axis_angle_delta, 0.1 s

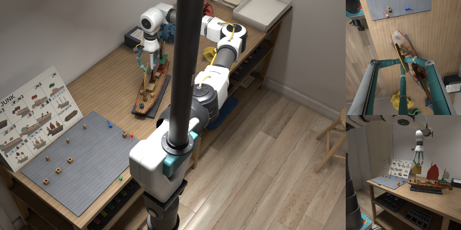R 481 -516 258, 3 2 -100, 78 -63 1, 0, tips 0 -6 198, 7 4 199, -4 1 199. Base. Camera -368 540 1524, 36 -54 -76, -80 -59 5

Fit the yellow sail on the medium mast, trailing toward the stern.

position: -0.1 -0.1 -3.8; rotation: 0.66 0.75 -0.04 0.1; gripper: 0.0; thumb: 0.0 0.8 -0.3; index: -1.5 -0.8 -0.6; middle: 1.3 -0.5 -0.5
base: 0.0 0.0 0.0
